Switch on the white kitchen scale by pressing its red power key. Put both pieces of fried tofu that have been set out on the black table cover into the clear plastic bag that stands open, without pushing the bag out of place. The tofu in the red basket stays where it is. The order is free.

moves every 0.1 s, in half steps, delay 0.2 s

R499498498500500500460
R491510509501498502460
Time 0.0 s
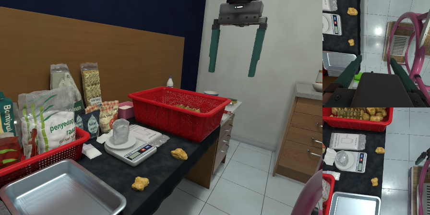C517 R543511359500600500583500444080e623405324

R481526527504496503460
R465546547507492505500
R451562564509490509460
R446572576510488510460
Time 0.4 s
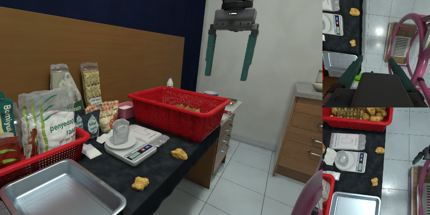C517 R539517364498600502585503447044e618408327

R443574578510488510465
R441576579510488510500
R441576579510488510500
R443574578512486509500
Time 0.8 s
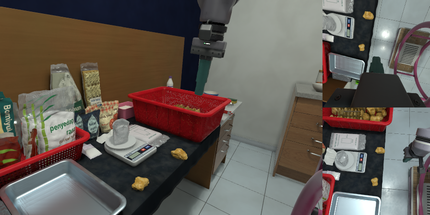C517 R526533381491599509588512455000e605418337

R442574576513486511500
R442574576511488512500
R441572579511488512500
R440572577510488510500
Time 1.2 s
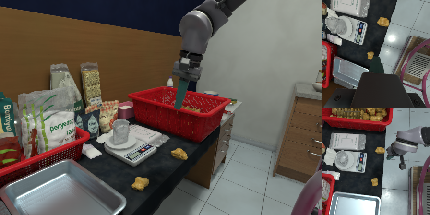C517 R514550398483597515591521465000e594433348

R443574578510488510500
R443574578513486511500
R442572576513486511500
R441572574511488512500
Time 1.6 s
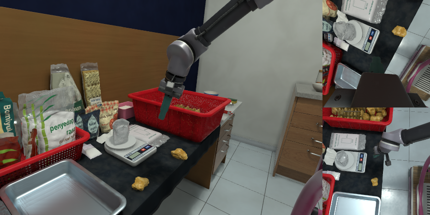C517 R501566415475595520592530475000e586452360

R443570575510488510500
R453558563509490509500
R464542546507492508500
R481522527506496506500
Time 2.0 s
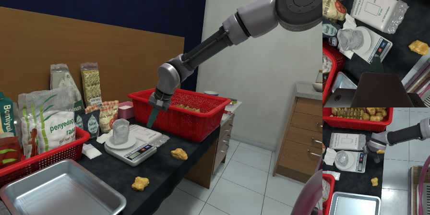C517 R489581430467591524592537486000e581475369

R491506509
hold
hold
R501498497
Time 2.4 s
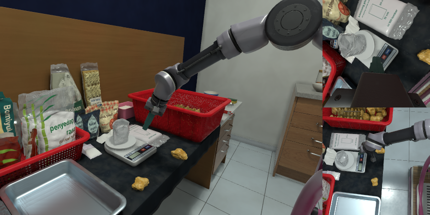C517 R486584434465590525591539488000e580481371

hold
hold
R500496496
hold
R501496497
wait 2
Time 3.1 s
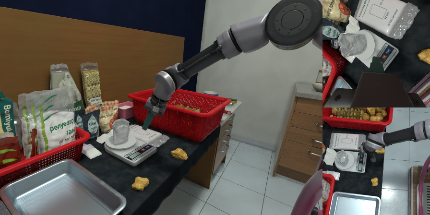C517 R486584434464590526591539488000e580481370

R498524497
R495552496
R494582497
R492590498
R494576497
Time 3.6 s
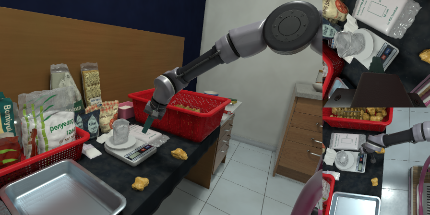C517 R485592434464590525591539488000e579490371

R496548497
R500530500
R502522499
R502510499
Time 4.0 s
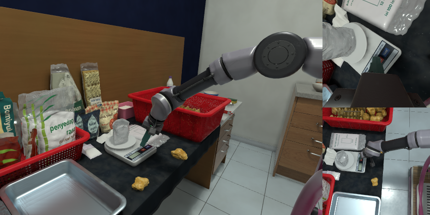C517 R484607433465590525591539488000e577502370

R501502497
R503484496
R506462494
R508452493
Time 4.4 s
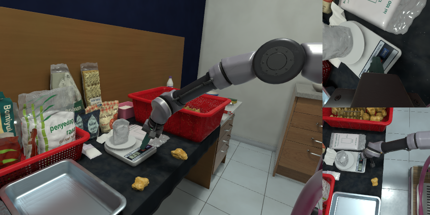C517 R484608433464590526591540488000e577502370

R507454496
R505474497
R503490496
R501496497
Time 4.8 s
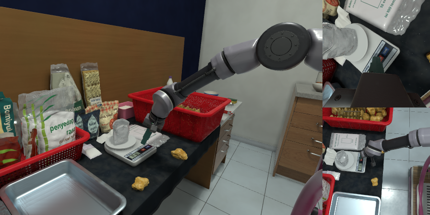C517 R485600433464590526591540488000e578493370

hold
hold
hold
R498496488505482502540
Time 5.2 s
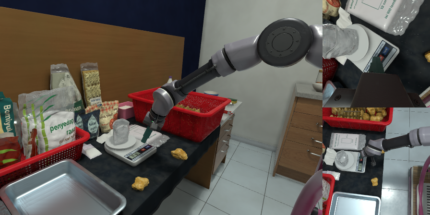C517 R485600433464590526591539488000e578492370

R497496474510462506540
R498494464516446507540
R495492455518434508540
R494494448521426509540
